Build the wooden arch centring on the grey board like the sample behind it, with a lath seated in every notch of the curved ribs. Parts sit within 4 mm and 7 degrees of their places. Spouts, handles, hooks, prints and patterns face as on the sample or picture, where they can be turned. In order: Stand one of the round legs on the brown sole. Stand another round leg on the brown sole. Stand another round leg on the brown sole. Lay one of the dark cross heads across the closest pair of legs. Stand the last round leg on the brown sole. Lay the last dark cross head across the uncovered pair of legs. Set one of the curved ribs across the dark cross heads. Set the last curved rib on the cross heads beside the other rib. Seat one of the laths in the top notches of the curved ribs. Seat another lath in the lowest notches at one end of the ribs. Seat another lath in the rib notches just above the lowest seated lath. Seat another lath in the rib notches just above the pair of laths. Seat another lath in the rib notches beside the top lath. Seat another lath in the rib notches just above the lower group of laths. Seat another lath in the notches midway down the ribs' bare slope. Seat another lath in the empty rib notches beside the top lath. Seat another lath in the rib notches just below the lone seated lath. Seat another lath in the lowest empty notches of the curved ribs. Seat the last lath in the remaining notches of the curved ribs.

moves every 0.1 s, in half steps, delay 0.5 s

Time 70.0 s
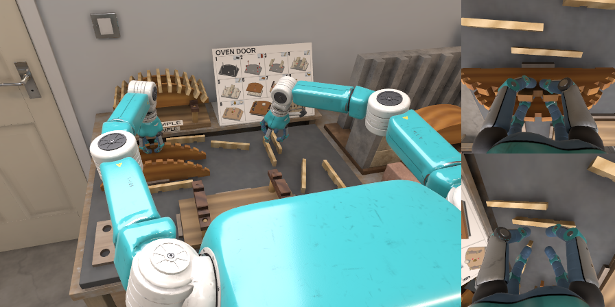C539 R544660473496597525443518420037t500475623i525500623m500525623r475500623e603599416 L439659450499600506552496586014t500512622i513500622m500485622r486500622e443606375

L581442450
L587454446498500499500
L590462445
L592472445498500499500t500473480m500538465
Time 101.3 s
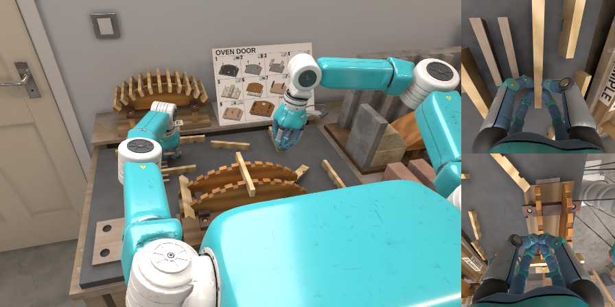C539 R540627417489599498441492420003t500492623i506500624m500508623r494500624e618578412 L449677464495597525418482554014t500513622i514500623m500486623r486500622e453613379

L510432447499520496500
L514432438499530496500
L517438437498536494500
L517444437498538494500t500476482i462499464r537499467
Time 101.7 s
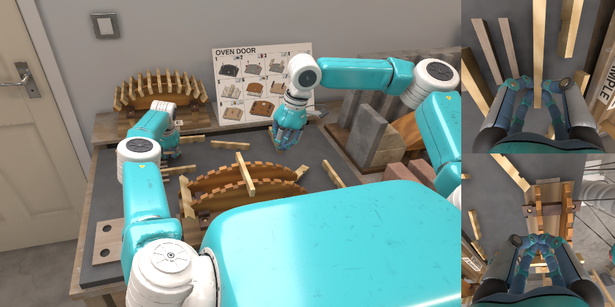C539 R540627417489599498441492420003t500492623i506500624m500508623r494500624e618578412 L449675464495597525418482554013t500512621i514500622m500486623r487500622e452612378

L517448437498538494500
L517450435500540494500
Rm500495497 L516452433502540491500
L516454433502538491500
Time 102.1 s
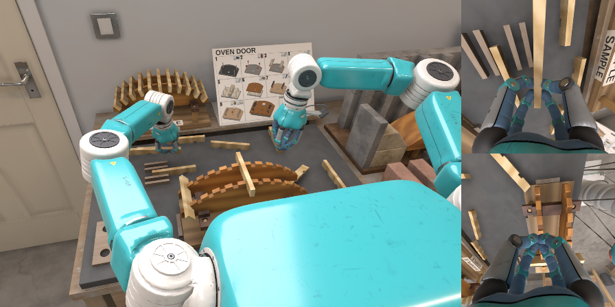C539 R540627417489599498441492420003t500492623i506500624m500508623r494500624e618578412 L451662454500597525426483565013t500512621i514500622m500486623r487500622e436602370

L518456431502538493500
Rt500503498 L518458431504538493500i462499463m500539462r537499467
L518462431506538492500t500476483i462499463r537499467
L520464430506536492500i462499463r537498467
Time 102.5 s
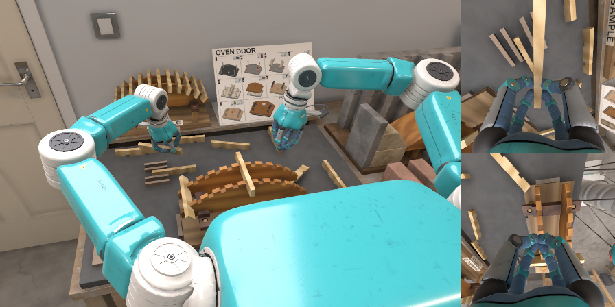C539 R540627417489599498441492420003t500492623i506500624m500508623r494500624e618578412 L455651441511597524447486583013t500512621i514500622m500486623r487500622e425596360

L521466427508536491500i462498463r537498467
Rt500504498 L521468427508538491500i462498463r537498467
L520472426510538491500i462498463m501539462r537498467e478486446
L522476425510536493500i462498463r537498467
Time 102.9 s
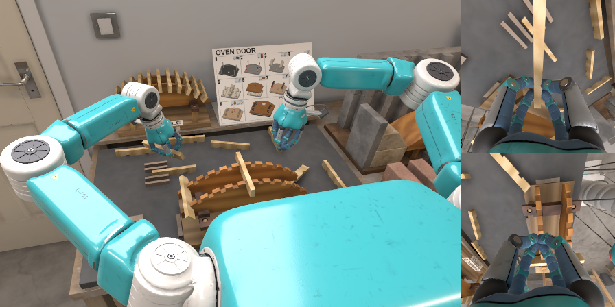C539 R540627417489599498441492420004t500492623i506500624m500509623r494500624e618578412 L459642426523595521472486595013t500512621i514500622m500486623r487500622e416593349

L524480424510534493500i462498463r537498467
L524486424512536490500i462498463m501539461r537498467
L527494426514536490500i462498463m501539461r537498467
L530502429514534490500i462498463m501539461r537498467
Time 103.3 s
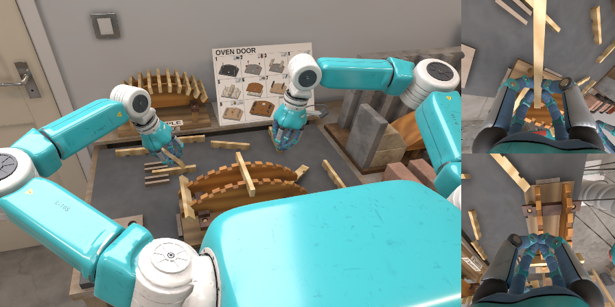C539 R540627417489599498441492420004t500491623i506500624m500509623r494500624e618578412 L464635411533592519498480598013t500513621i514500622m500486623r487500622e410591338

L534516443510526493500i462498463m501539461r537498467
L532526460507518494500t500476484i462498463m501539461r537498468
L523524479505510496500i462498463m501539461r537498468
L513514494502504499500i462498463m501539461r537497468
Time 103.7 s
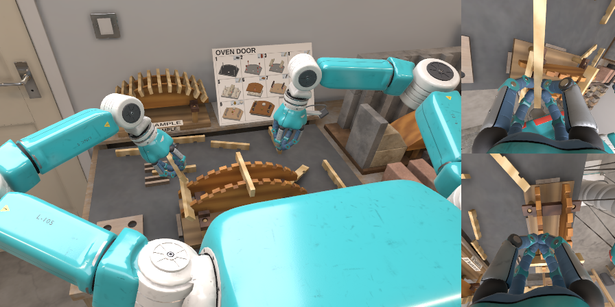C539 R540627417489599498441492420004t500491623i506500624m500509623r494500624e618578412 L469632395543589517523471593013t500513621i514500622m500486623r487500622e406589326

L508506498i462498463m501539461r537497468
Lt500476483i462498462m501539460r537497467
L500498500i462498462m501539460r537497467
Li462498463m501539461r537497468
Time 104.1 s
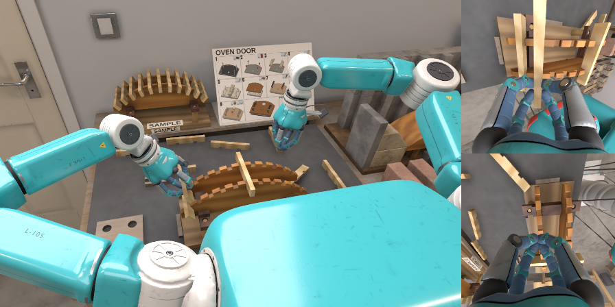C539 R540627416489599498441492420004t500491623i506500624m500509623r494500624e618578412 L476635382551585514539462584013t500513621i514500622m500486623r487500622e404590318

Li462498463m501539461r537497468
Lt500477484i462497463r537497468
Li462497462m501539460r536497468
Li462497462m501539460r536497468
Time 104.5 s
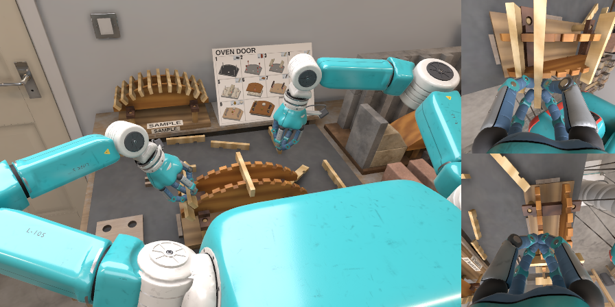C539 R540627417489599498441492420004t500491623i506500624m500509623r494500624e618578412 L478638382552585514540462583014t500513621i514500622m500486623r487500622e404591319

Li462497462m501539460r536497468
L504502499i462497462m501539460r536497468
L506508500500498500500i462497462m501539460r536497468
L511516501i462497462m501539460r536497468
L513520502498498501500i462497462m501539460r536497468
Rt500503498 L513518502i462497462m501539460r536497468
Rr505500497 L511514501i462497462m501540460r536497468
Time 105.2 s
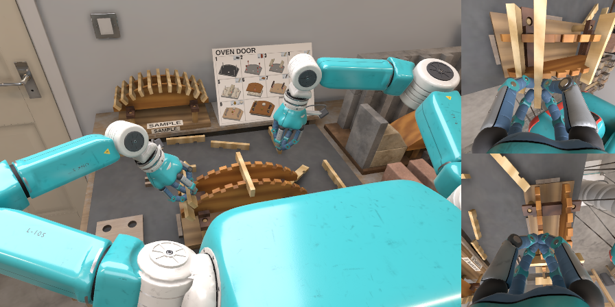C539 R540627417489599498441492420004t500491623i506500624m500509623r494500624e618578412 L478638382552585514540462583014t500513621i513500622m500486623r486500622e404591319

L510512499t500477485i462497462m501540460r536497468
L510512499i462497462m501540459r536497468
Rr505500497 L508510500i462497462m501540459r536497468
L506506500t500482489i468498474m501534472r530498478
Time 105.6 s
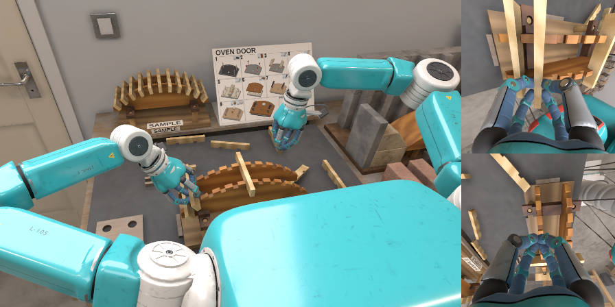C539 R540627417489599498441492420004t500491623i506500624m500509623r494500624e618578412 L480641382551585514539462584014t500513621i513500622m500486623r486500622e404592321

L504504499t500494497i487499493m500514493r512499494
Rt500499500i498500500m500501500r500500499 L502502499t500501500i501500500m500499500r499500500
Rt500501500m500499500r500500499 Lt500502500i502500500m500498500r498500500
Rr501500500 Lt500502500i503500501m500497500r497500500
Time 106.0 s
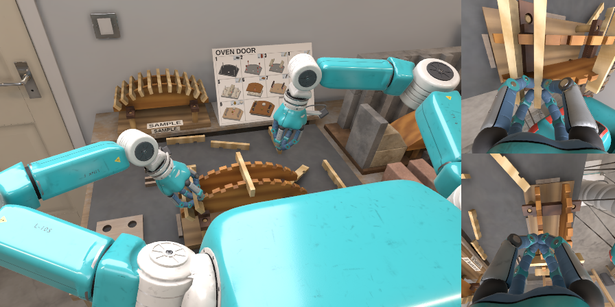C539 R540627417489599498441492420004t500491623i506500624m500508623r494500624e618578412 L482645383551585514539463584014t500513621i513500622m500486623r486500622e405594324

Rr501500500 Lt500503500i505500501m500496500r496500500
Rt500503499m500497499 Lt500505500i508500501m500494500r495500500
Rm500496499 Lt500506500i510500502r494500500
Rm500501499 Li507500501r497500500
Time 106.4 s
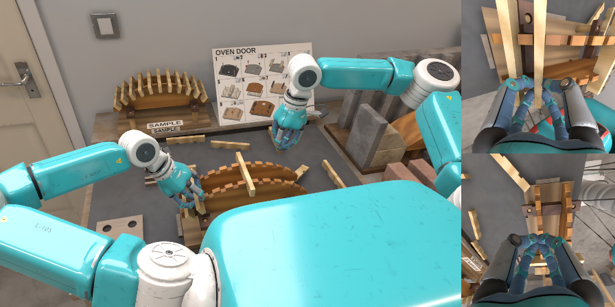C539 R540627416489599498441492420005t500491623i506500624m500509623r494500624e618578412 L482645383551585514539462584016t500515622i514500622m500485623r486500622e405594324

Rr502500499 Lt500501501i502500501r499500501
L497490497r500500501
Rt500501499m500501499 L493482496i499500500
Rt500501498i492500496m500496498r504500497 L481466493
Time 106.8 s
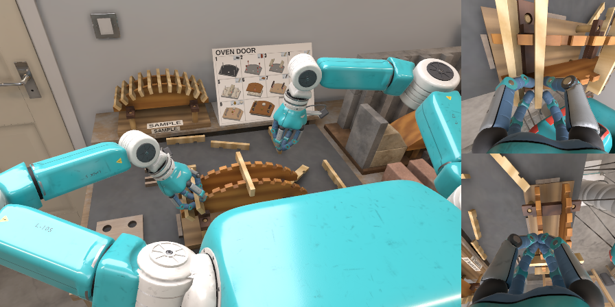C539 R540627416489599498441492420005t500491623i507500625m500510624r493500624e618578412 L482645383551585514539463584025t500519622i517500622m500481623r481500622e405595324

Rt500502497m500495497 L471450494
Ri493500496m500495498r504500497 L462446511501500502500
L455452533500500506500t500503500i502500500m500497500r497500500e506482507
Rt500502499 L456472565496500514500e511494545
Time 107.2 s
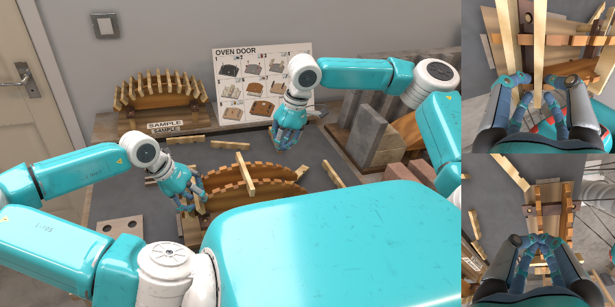C539 R540627417489599498441492420006t500491623i506500625m500511623r493500624e618578412 L482645383551585514539463584032t500523623i523500623m500478623r478500623e405595324

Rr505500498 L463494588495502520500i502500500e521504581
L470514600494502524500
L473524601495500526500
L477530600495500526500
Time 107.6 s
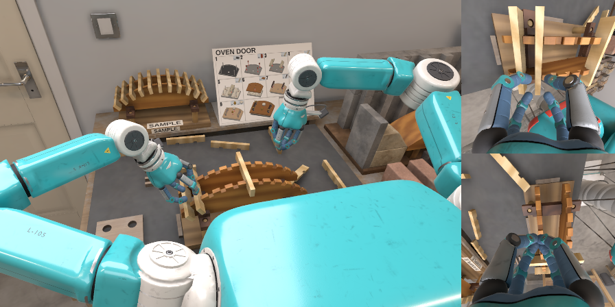C539 R540626416489599498441492420006t500491622i505500624m500510622r494500623e618578412 L476636383551585514539463584031t500522623i523500623m500478623r478500623e404591319

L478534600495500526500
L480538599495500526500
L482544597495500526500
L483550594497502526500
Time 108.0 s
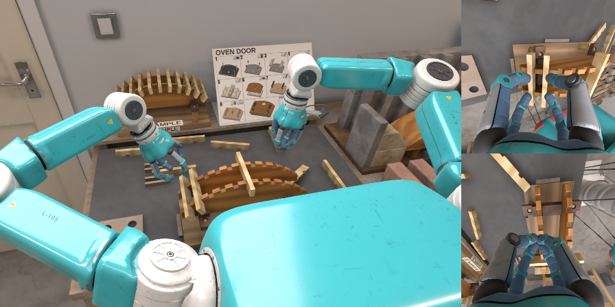C539 R540627417489599498441492420006t500490622i505500624m500509622r494500623e618578412 L468634401539591511544471585037t500525623i525500623m500475623r475500623e408591334

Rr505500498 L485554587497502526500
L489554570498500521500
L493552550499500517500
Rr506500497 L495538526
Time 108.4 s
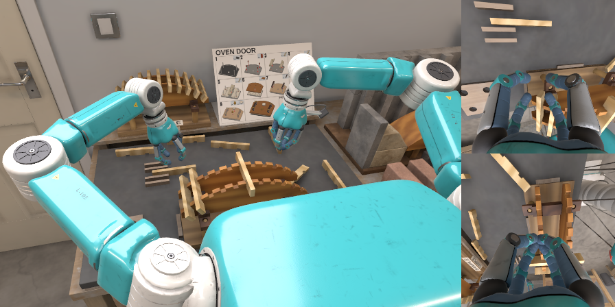C539 R540627417489599498441492420006t500490622i505500624m500509622r494500623e618578412 L462642422522597506549484586037t500525623i525500623m500475623r475500623e420594354

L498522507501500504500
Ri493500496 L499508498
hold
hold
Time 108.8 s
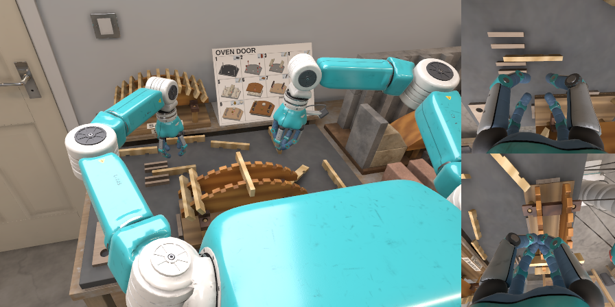C539 R540627417489599498441492420006t500490622i505500624m500510622r494500623e618578412 L459652439506600502551495586037t500525623i525500623m500475623r475500623e436599370

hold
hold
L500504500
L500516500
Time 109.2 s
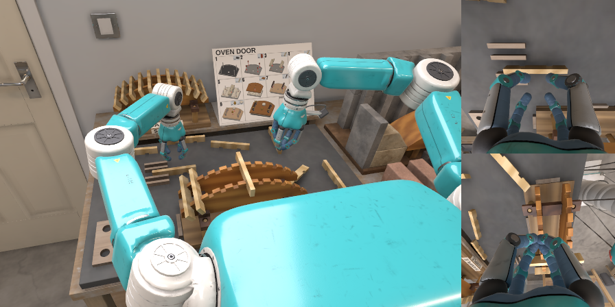C539 R540627417489599498441492420006t500490622i505500624m500510622r494500623e618578412 L458660444500600501551499586037t500525623i525500623m500475623r475500623e441602373

L501540498
L501558498
L501562498
L502552499t500495500i496500500m500504500r505500500
L500536500499500498500i495500500m500505500
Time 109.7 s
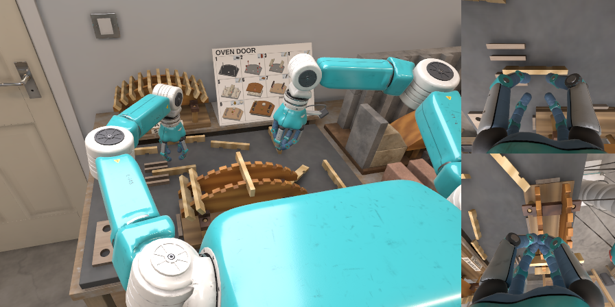C539 R540627417489599498441492420006t500490622i505500624m500510622r494500623e618578412 L458661445500600501551499586037t500525623i525500623m500475623r475500623e441602373

L499520498t500494500i495500500m500505500r505500500
L501508498500500500500t500494500i495500500m500505500r506500500
Lt500495500i495500500m500505500r506500500
Lt500494500i495500500m500505500r506500500
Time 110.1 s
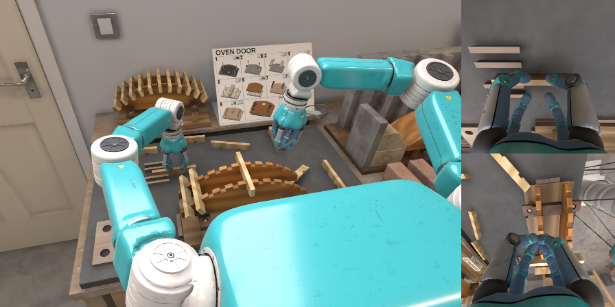C539 R540627417489599498441492420006t500490622i505500624m500510622r494500623e618578412 L458673445500600501551499586037t500525623i525500623m500475623r475500623e442608374

Lt500496500i494500500m500505500
Lt500500499i494500500m500503500r501500500
L499496498t500492496i490500495m500510495r512500494
Lt500480488i475500483m500526483r528500482
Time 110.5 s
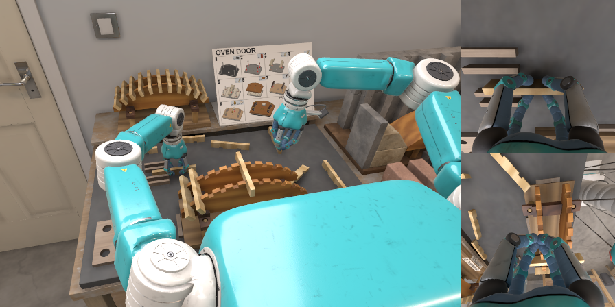C539 R540627417489599498441492420006t500490622i505500624m500510622r494500623e618578412 L458678445500600501551499586023t500517623i519500623m500481623r482500624e443612374

L499490498t500471479i463500467m500538468r539500466
L501482498t500470476i462500464m500539464r540500462
L504460493500504500500t500471477
L508440485501508498500t500472478
L510430476503518495500
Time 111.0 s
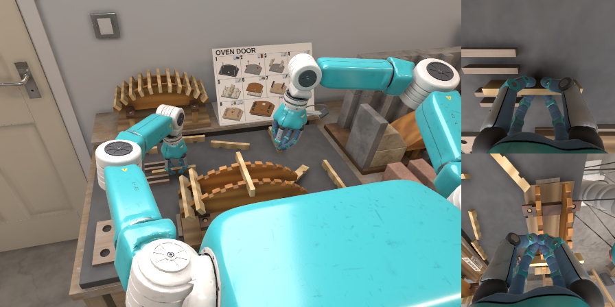C539 R540627417489599498441492420006t500490622i505500624m500510622r494500623e618578412 L458678445500600501551499586016t500514623i514500624m500485623r485500624e443612374

L513430471502530493500
L512436470504536491500
L512442470504536491500
L512444470504536491500
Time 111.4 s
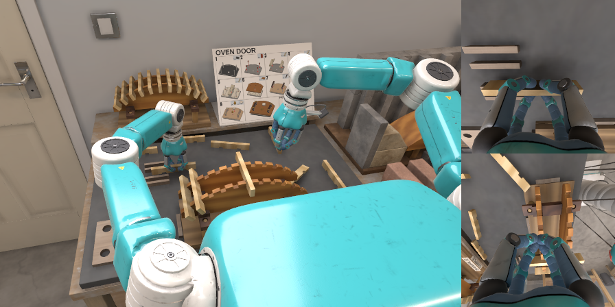C539 R540627417489599498441492420006t500490622i505500624m500510622r494500623e618578412 L458672444500600501553499585013t500512622i513500623m500485622r486500623e442610374

L514444469506536490500
L515446467506536492500
L515446465506536492500
L516448462506534492500
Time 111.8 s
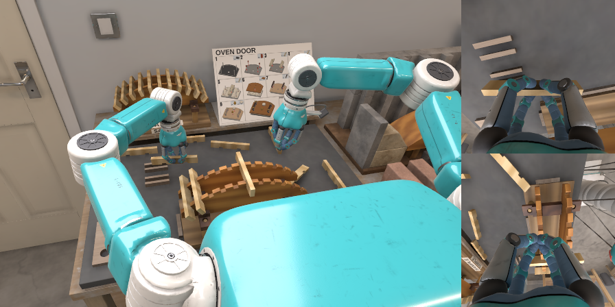C539 R540627417489599498441492420006t500490622i505500624m500510622r494500623e618578412 L461659438506600503570494571013t500512622i513500623m500486622r486500623e434602369

L516450460508534491500
L518452460509536493500
L519454457509536493500e480480474
L521456457510534491500e480480473
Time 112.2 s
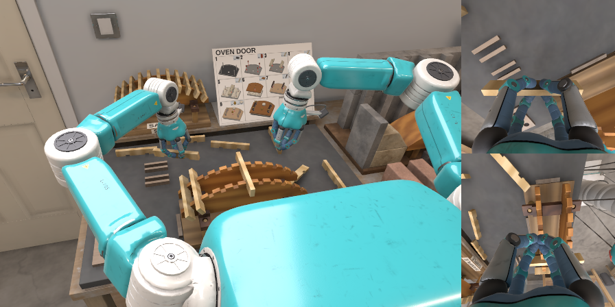C539 R540627417489599498441492420006t500490622i505500624m500510622r494500623e618578412 L464647431513599504586486549013t500512622i513500623m500486622r486500623e428598364

L520458455510534491500
L519464451510534493500
L523468448510534493500
L525472447512534492500
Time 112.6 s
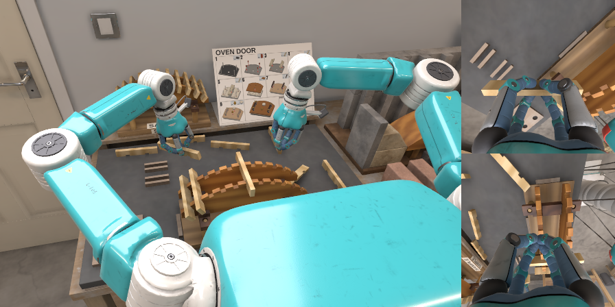C539 R540627417489599498441492420006t500490622i505500624m500510622r494500623e618578412 L468637423519598506595480524013t500512622i513500623m500486622r486500623e423594358

L526478445513534494500
L526488445513534494500
L526494445513534494500t500473479i462500464m499539464
L526504445513534494500
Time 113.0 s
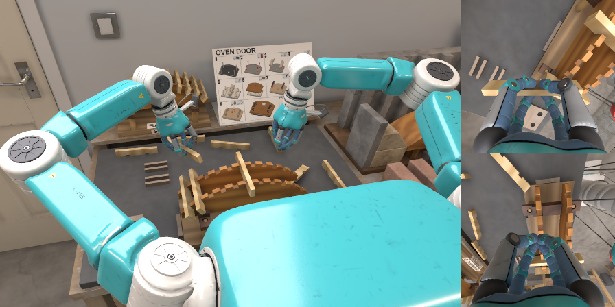C539 R540627417489599498441492420006t500490622i505500624m500510622r494500623e618578412 L472629413527596508596473497013t500512622i513500623m500486622r486500623e418591351

L527514449513532494500
L525524456511526495500
L522528467509518495500
L515524481
